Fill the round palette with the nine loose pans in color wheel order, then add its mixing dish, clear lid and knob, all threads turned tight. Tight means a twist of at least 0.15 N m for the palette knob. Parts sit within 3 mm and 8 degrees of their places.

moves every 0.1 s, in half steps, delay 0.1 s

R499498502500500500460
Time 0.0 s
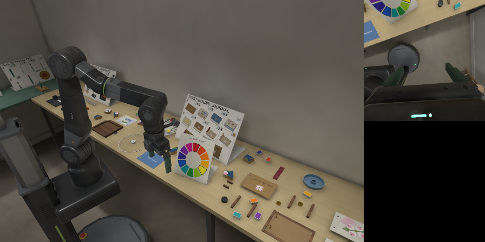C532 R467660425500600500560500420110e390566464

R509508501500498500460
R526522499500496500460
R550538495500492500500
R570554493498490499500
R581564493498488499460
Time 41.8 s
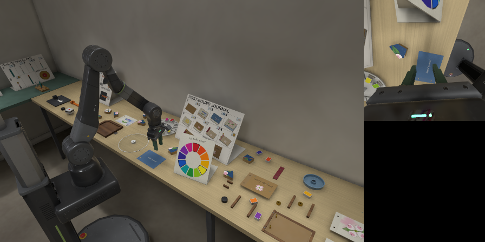C532 R451711515500600501456501410043e404574500

R495500388500508500500
R495502388500508500500
R495508395498508499500
R495514411498508499500
R496520437497506501500
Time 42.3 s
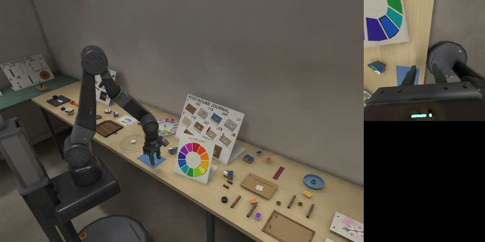C532 R450712485500600501450501413043e406572486

R498522464
R499518486498502499500
hold
R498500499
hold
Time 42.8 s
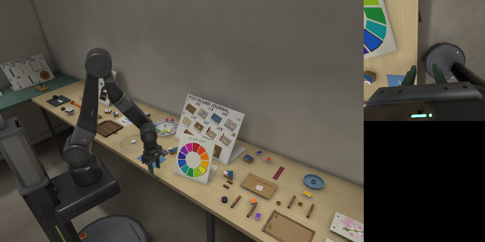C532 R450716476500600501447501415043e411573483

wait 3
R499500502
hold
R499500502
hold
hold
B501498500
B504491500
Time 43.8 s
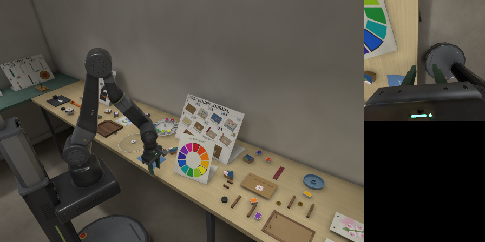C532 R450716476500600500447500415043e411574483

B509481500
B513470500
B517461500
B521453500
B524447500
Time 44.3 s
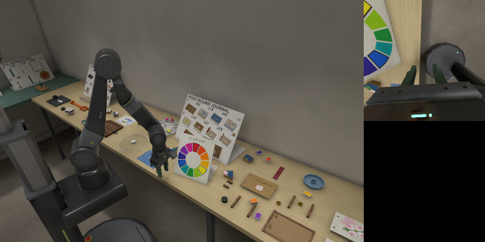C532 R463716469500600500447500415043e422574477

B526442501
B527439501
B527438500
B527438500
B526441500
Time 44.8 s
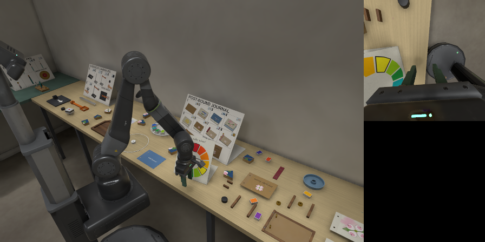C532 R494716452500600500447500415043e452574460

B525445500
B522451500
B519458501
B515466501
B511475500
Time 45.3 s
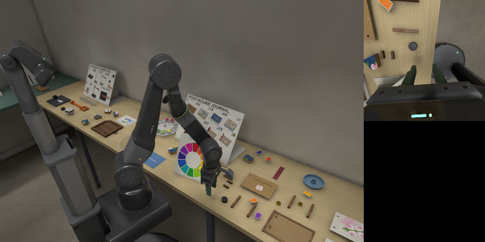C532 R519716438500600501447500415043e479574446

B506486500
hold
hold
hold
hold
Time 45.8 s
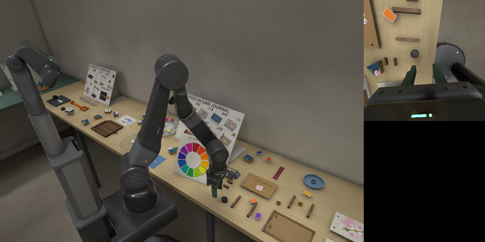C532 R524716435500600500447500415043e485573442

hold
hold
R517502491
R537506480500502500500
R561510469499504502500
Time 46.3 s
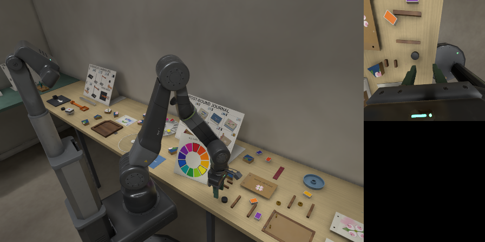C532 R526717434500600500447500415043e486574442

R577512462498506499500
R586514458498506499500
R585512456500506500500
R585512456500504500500
R583514459498504499500
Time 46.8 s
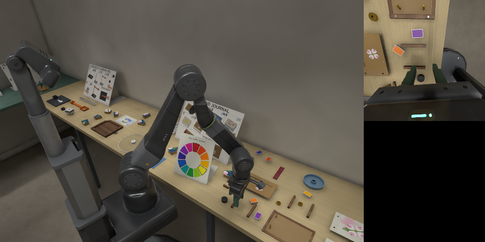C532 R548720423499600500443500418043e500581436

R573514464498506499500
R560512471
R540510480501502498500
R523508488
R509502493
